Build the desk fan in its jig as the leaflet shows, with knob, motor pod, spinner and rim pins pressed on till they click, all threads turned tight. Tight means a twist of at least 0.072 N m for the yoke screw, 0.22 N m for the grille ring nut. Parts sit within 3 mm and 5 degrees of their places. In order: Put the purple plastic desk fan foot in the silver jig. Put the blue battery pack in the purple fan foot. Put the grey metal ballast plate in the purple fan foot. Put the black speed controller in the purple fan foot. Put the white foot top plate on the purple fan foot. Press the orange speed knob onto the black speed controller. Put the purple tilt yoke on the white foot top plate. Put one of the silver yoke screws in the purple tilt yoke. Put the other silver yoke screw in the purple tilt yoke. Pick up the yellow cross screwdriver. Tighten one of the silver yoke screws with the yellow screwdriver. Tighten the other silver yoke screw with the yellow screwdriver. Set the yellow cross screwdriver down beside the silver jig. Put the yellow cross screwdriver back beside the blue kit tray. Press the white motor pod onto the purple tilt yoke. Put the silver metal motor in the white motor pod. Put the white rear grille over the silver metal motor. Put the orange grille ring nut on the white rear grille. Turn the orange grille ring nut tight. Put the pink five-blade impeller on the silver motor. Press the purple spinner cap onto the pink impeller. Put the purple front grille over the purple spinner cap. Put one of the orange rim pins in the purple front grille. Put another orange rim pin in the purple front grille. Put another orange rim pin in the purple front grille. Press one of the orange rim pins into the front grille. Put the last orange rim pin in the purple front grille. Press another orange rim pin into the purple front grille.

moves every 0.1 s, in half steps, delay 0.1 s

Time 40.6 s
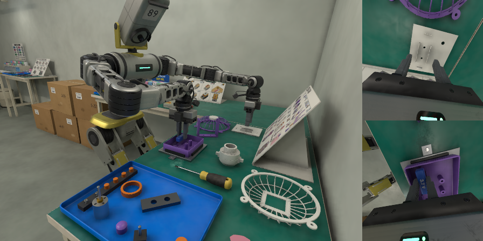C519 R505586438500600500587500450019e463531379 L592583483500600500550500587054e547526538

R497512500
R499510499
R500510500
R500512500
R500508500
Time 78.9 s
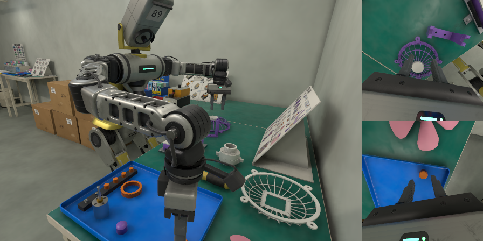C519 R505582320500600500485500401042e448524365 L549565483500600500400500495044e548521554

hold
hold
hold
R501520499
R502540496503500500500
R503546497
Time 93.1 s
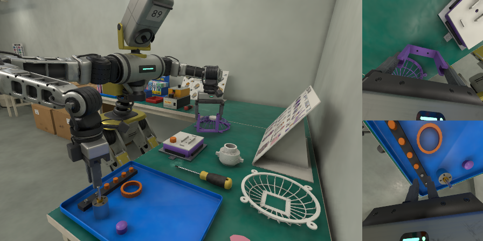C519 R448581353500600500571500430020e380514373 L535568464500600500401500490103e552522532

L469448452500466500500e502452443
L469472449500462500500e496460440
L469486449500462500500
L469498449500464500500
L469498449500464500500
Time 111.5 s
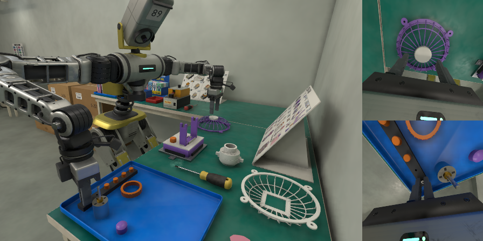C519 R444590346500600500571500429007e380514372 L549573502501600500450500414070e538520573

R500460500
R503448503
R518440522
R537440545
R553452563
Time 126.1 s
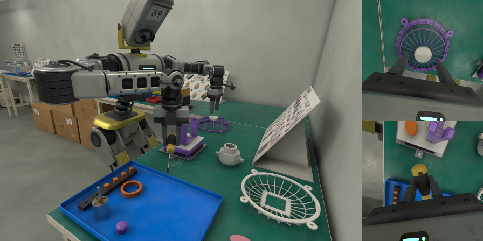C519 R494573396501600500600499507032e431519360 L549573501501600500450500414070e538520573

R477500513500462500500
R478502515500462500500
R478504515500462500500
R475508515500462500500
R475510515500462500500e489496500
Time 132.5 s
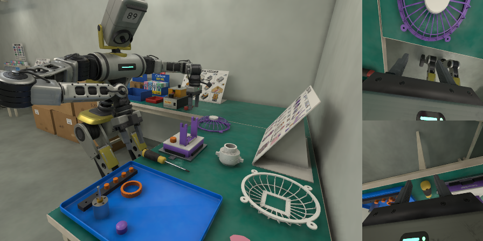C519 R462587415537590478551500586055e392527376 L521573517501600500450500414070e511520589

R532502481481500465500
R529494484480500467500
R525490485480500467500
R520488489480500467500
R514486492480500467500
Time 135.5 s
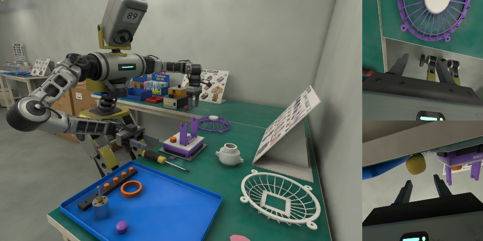C519 R479581406586506449551500586055e393546382 L522573517501600500450500414070e511520589

R513548493500500500500
R504546499
R500538500
R500524500
hold
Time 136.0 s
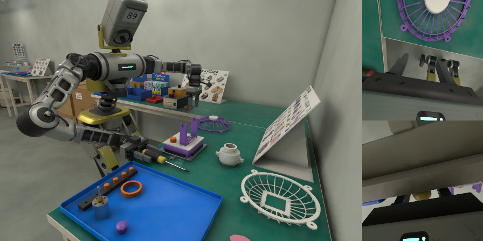C519 R481591405586506449551500586055e396550384 L522573517501600500450500414070e511520589

R500504500
R500500500e507496499
R500500500500500500460
R500498500500500500460
R500500500500500500462
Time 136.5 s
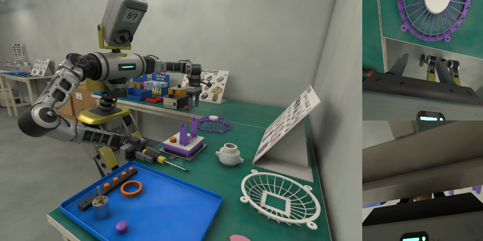C519 R481591405586506449551500586033e397550384 L522573517501600500450500414070e511520589

hold
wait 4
R500490500
R499476501
R500456500
R503442500500500500500
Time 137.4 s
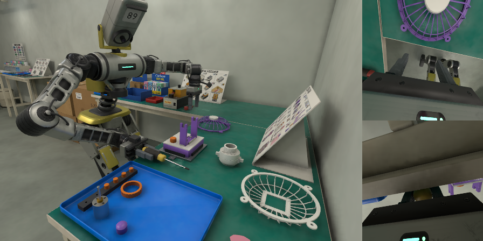C519 R481587405586506449551500586033e395548383 L522573517501600500450500414070e511520589

R510430505504500507500
R515424508508500514500
R524424514512500522500
R531428518516500526500e532454484
R532430519517500530500
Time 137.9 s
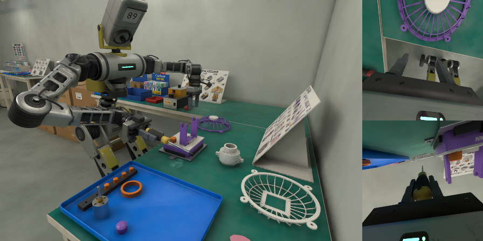C519 R486567407584524450551500586033e397538379 L521573517501600500450500414070e511520589

R530432521519498532500
R529434522519498532500
R529434522517500530500
R529434522519500532500
R528432521519500532500
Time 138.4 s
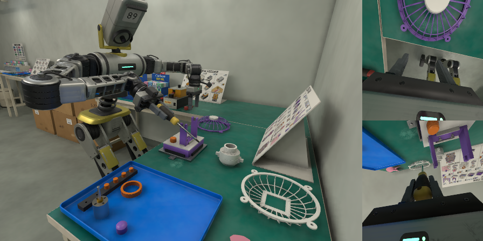C519 R494549413572554457551500586033e412524378 L522573517501600500450500414070e511520589

R526432522519500532500
R527432524519498532500
R527430524519498532500
R526430522517500530500
R529436525517500530500e554440534
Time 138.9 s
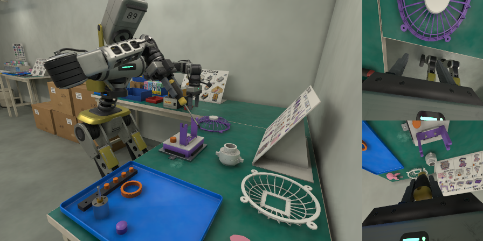C519 R501531419553579469550500587033e428510384 L522573517501600500450500414070e511520589

R530446527517498530500e547430538
R526460525517498530500e538436538
R522474521517500530500e535450538
R522486521517500530500e534458539
R523488522517500530500e541462547
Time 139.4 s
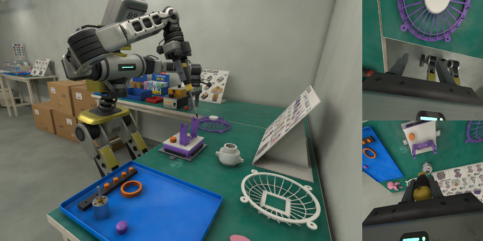C519 R508521425527595485549500587033e439495394 L522573517501600500450500414070e511520589

R523488522517500530500e542466551
R522492521517500530500e539470554
R521508519515500525500e537480548
R518526516511500520500e528494536
R511546509507500510500e517512512
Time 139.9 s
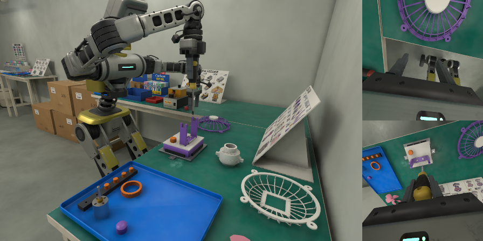C519 R514522431502600499549500587033e449489407 L522573518501600500450500414070e511520589

R504562502e502526487
R500570497500500500500
R499566499
R499554501
R500540500
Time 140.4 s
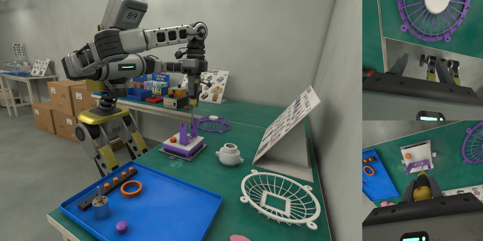C519 R514538431500600500549500587033e449497403 L522573517501600500450500414070e511520589

R500526500
R500518500
hold
hold
hold
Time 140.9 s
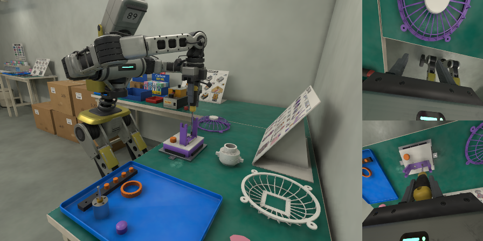C519 R514543431500600500549500587033e449499402 L522573518501600500450500414070e511520589

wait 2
R497506500
R496510498
R496512498
R500510500
R500508500
R500506500
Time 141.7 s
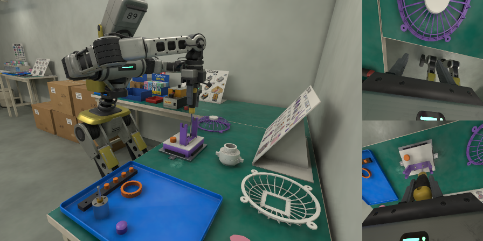C519 R514545431500600500549500587033e448500401 L521573518501600500450500414070e511520589

R500506500
hold
hold
R500506497500544503500e499494501
R499506499500590503500
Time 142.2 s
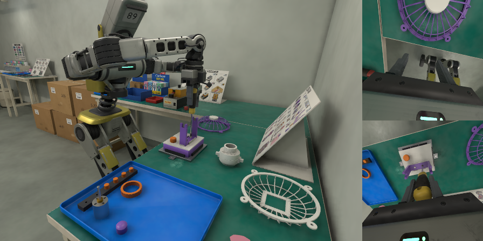C519 R514545431500600500552500586033e448500401 L521573518501600500450500414070e511520589

R499504499499608501500
R499504499499610501500e499492501
R499504499500610503500
R499504499500610503500e500490503
R497504500500610503500
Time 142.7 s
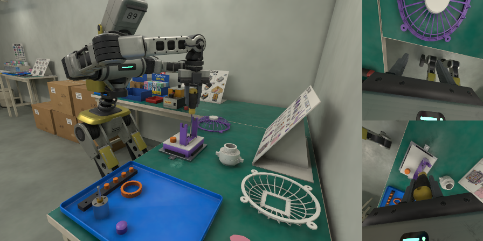C519 R514545431501600501600499504032e448498401 L521573518501600500450500414070e511520589

R497504500500610503500
R499504501500610503500e500488506
R499504501500610503500
R499504501500610503500
R499504501500610503500e503492506
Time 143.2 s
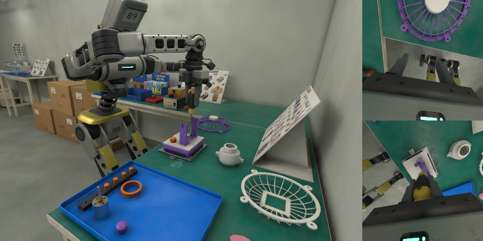C519 R514545431501600500557499418032e447495402 L521573518501600500450500414070e511520589

R499504501500610503500
R499504501501608501500e498486504
R497504500501608501500
R499504501501610501500
R499504501503610503500e500488506
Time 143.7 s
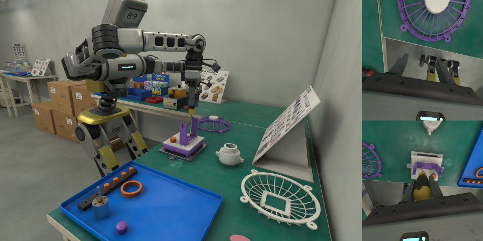C519 R514545431501600499461500408032e447492403 L521573517501600500450500414070e511520589

R499504501503610503500
R499504501501610501500
R500504503501610501500e500486508
R500504503501608501500
R500504503501608501500
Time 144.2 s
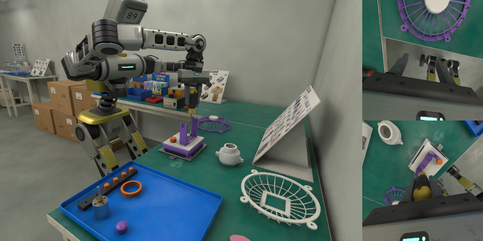C519 R514545431500600500401500485032e446488405 L521573518501600500450500414070e511520589

R500504503501610501500e498484507
R500502500500602500500
R500496500500564500500
R500490500500518500500
R500488500500460500500
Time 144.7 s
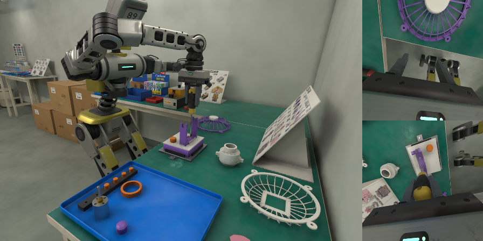C519 R514545431500600500419500558032e446485406 L522573518501600500450500414070e511520589

R500494503500414500500e499508496
R500500500500394500500
R500500500500390500500
R500498500500390500500e502514493
R500500500500390500500
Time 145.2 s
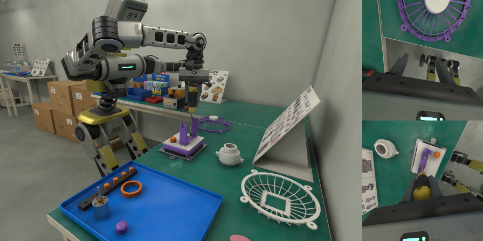C519 R514544431500600500402500481033e447489404 L522573517501600500450500414070e511520589

R500500500500390500500e502512496
R500500500500390500500
R500498500500390500500
R500500500500388500500e502510496
R499502499500388500500
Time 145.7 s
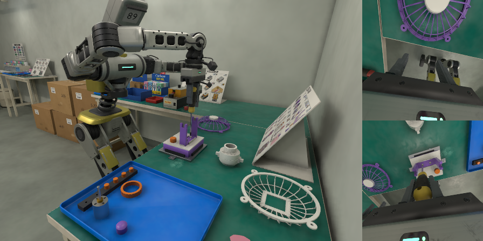C519 R514544431500600500464500407033e447492403 L522573517501600500450500414070e511520589

R499500499500390500500
R500500500500390500500e501510499
R500500500500390500500
R500498500500390500500
R500498500500390500500e501508499
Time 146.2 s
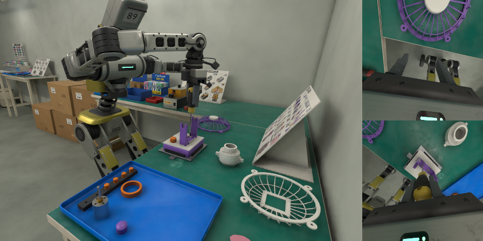C519 R513544431500600500561500421033e448496402 L522573518501600500450500414070e511520589

R500500500500390500500
R500500500500390500500
R500500500500390500500e501508499
R500500500501388499500
R500500500500388497500
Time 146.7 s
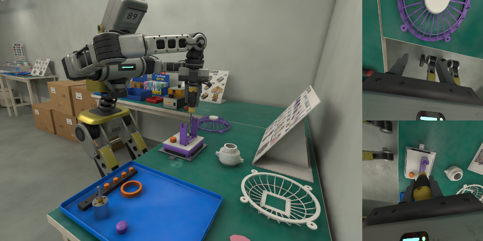C519 R513544431500600500600500510033e448498402 L522573517501600500450500414070e511520589

R500500500500390500500e503508500
R500498500500390500500
R501500501500396500500e501502501
R500508500500434500500
R500514500
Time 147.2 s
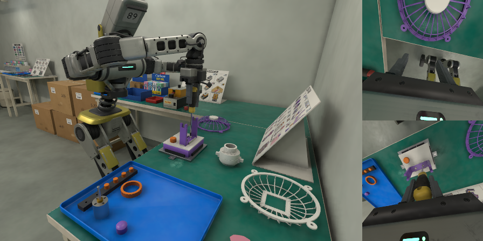C519 R514544431500600500548500588033e449500402 L521573517501600500450500414070e511520589

R500510500501496499500
R499506499500500500500
R500504500
hold
R500504500499508501500
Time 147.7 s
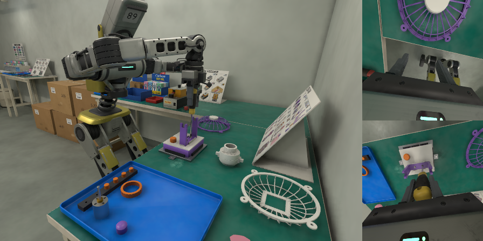C519 R514545431500600500544500590032e448500401 L521573518501600500450500414070e511520589

R500504500499546501500
R499504499501588501500
R499504499501608501500e497492500
R499504499500612503500
R500504500500612503500
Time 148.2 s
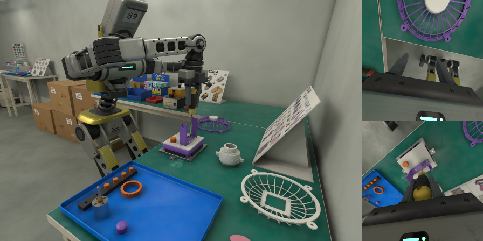C519 R514545431501600501588499547032e448499401 L521573517501600500450500414070e511520589

R500504500500612503500e500490503
R497504500500612503500
R499504501500612503500
R499504501500612503500e501494504
R499504501500612503500
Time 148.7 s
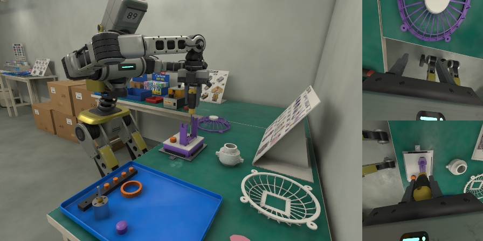C519 R514545431501600500586499449032e448497402 L521573518501600500450500414070e511520589

R497504500500610503500e498488504
R497504500501610501500
R499504501501612501500
R499504501503612503500e501490504
R499504501503610503500
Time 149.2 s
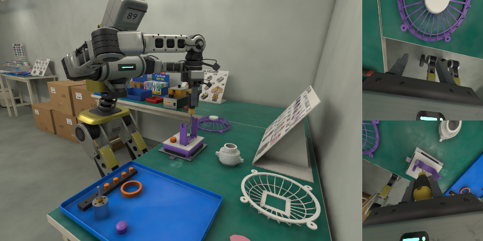C519 R514545431501600500502500400032e447494402 L521573517501600500450500414070e511520589

R499506501501610501500
R499506501501610501500e503490506
R500506503501610501500
R500506503501612501500e501488507
R500506500501612501500
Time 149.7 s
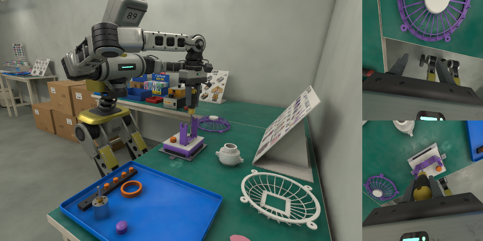C519 R514545431501600499416500446032e447491403 L521573518501600500450500414070e511520589

R500506500501610501500e498484507
R500506500501610501500
R500506500501610501500
R500504500501604501500e498488507
R500498500500566500500
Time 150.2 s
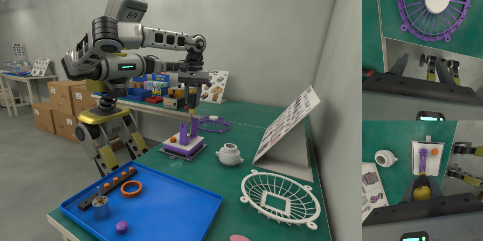C519 R514545431500600500410500543032e446487405 L521573518501600500450500414070e511520589

R500492503500518500500
R501490501500460500500
R500492500500414500500e502508496
R499498499500392500500e502512493
R500500500500390500500
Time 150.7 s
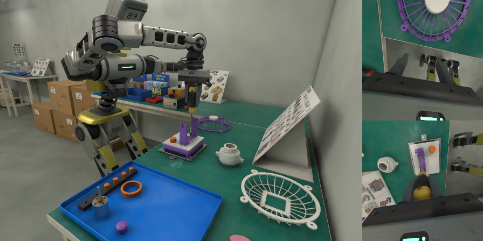C519 R514544431500600500402500522033e446488405 L522573517501600500450500414070e511520589

R500500500500390500500
R500500500500390500500e502512496
R499500501500390500500
R499500501500390500500
R500500500500390500500e502512496
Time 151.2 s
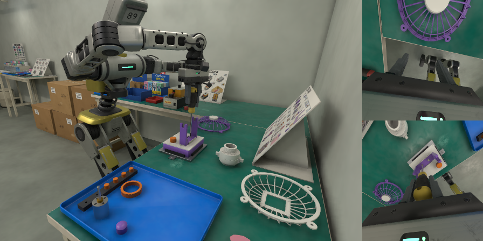C519 R513544431500600500430500428033e447492403 L521573518501600500450500414070e511520589

R500500500500390500500
R500498500500388500500e501508499
R499500499500388500500
R501500499500390500500
R501500499500390500500e504512499
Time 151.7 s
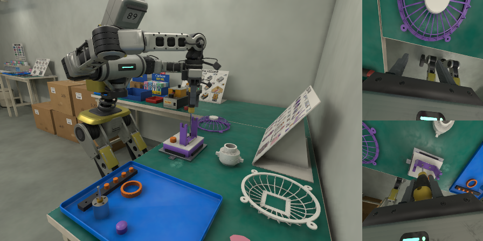C519 R513544431500600500525500403033e448495402 L522573518501600500450500414070e511520589

R500500500500390500500
R500500500500390500500e501508499
R500500500500390500500
R500498500500390500500e499504499
R500500500501390499500
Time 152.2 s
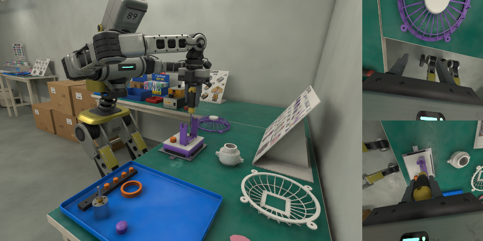C519 R513544431500600500595500470033e448498402 L522573517501600500450500414070e511520589

R500500500501388499500
R500500500500388500500e503506500
R500498500499390499500
R500500500499390499500
R500502500500398500500e499506499
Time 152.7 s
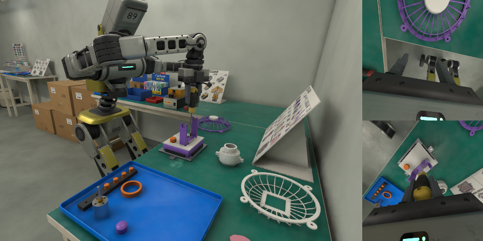C519 R513544431500600500576500565033e448500401 L522573518501600500450500414070e511520589

R501508501500434500500
R501512501
R500510500500496500500
hold
hold
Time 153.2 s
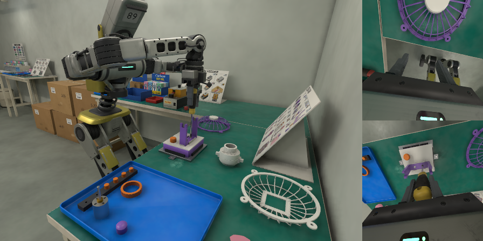C519 R514545431500600500545500590032e449501401 L521573518501600500450500414070e511520589

R499508499501546501500
R499508499501592501500
R499506499499610501500e499492501
R500506500500612503500
R500506500500612503500
